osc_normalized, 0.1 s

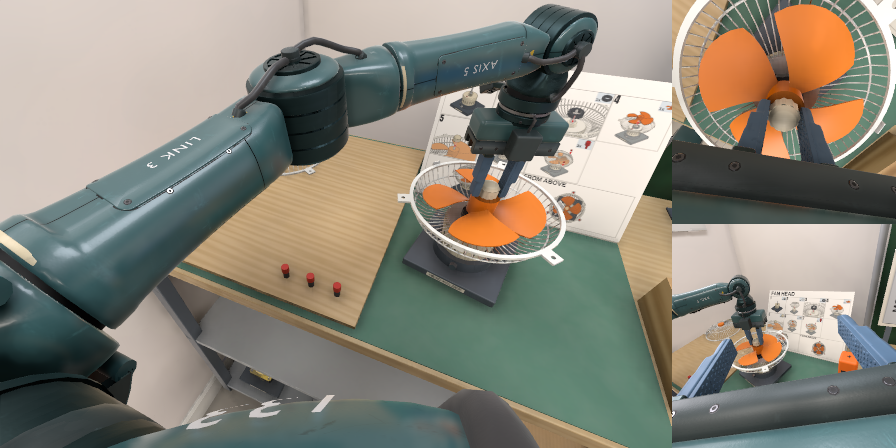R 336 -330 1255, 86 50 -7, 50 -86 8, 110. L 563 -40 1033, -1 0 -100, 34 -94 0, 31. Base. Head 23 45. Camera 105 32 1340, 66 28 -70, 39 -92 0

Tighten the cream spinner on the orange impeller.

[0.000, 0.000, 0.000, 0.000, 0.000, 0.000, -1.00, -0.001, 0.000, -0.002, 0.001, -0.001, -0.319, 1.00, 0.000, 0.000, 0.000, 0.000, 0.000]
